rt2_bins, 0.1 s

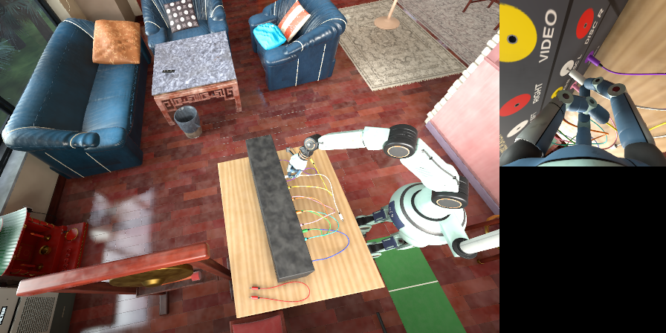R 636 -234 145, 46 18 -87, -88 -5 -48, 15, tips 0 28 99, 7 7 146, -6 7 147. Base. Camera 785 353 1254, 5 -51 -86, -99 6 -9

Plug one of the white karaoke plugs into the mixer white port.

0 128 128 128 128 128 128 230 128 128 128 128 128 128 128 128 128 128 128 128
